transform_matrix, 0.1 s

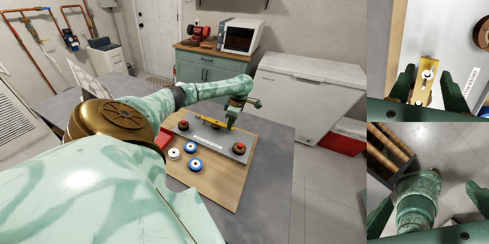R 374 -172 163, 0 0 -100, 0 -100 0, 110. L 520 439 85, 0 -1 -100, -84 -55 0, 40. Base. Head 64 42. Camera 85 75 575, 32 66 -68, 90 -44 0
right matrix: 1.000 0.000 -0.001 0.374 0.000 -1.000 0.000 -0.172 -0.001 0.000 -1.000 0.163; gripper: 0.110
left matrix: 0.546 -0.837 0.003 0.520 -0.837 -0.546 -0.010 0.439 0.010 0.004 -1.000 0.085; gripper: 0.040
base: 0.000 0.000 0.000
head: 1.115 0.741

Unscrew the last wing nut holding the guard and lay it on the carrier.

left matrix: 0.479 -0.878 0.001 0.520 -0.878 -0.479 -0.011 0.440 0.010 0.004 -1.000 0.085; gripper: 0.031
